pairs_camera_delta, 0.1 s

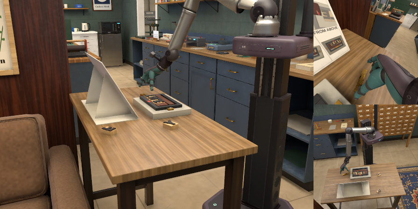R -61 -96 1680, -30 95 4, -60 -22 77, 72, tips 15 -12 123, 15 105 124, 7 43 74, -10 40 66, -21 39 59. Base. Camera 450, -1 -96 -29

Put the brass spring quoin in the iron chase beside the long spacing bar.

position x=+0 y=+9 z=+2 rotation rx=+0.0 ry=+1.0 rz=+0.2 grip=+1 thumb thumb_x=+0 thumb_y=+0 thumb_z=+0 index index_x=+0 index_y=+1 index_z=+0 middle middle_x=+0 middle_y=+0 middle_z=+0 ring ring_x=+0 ring_y=+1 ring_z=-1 little little_x=+1 little_y=+0 little_z=-1
